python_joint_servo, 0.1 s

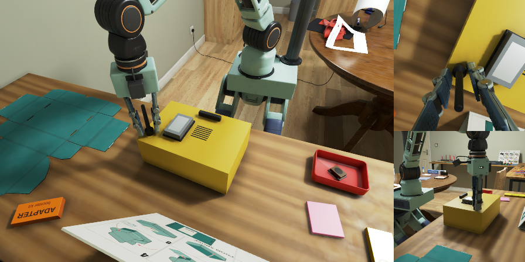R joints 31 31 11 79 -6 70 -52, 539 -226 131, 1 -1 -100, -54 84 -1, 31. Torso joints 229. Base. Camera 905 56 545, -66 -25 -71, -32 95 -4
arm.servo_j([0.541, 0.542, 0.185, 1.377, -0.103, 1.222, -0.913])
arm.gripper.move(0.031)
torso.move(0.229)
base.move(0.000, 0.000, 0.000)

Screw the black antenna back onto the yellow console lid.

arm.servo_j([0.630, 0.554, 0.317, 1.374, -0.171, 1.233, -1.375])
torso.move(0.228)
